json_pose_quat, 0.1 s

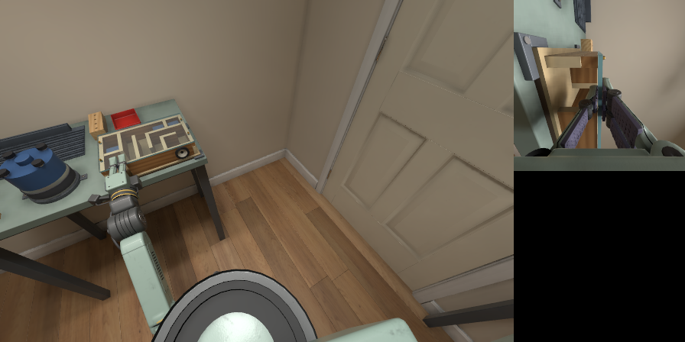R 779 307 70, 97 26 2, -2 0 100, 5. Base. Head -14 49. Camera 232 -18 541, 64 -16 -75, -24 -97 0
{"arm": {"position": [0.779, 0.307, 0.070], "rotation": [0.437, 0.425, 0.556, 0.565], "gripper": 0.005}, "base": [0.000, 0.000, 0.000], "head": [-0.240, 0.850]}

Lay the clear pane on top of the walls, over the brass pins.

{"arm": {"rotation": [0.435, 0.428, 0.558, 0.563], "gripper": 0.015}, "head": [-0.239, 0.850]}
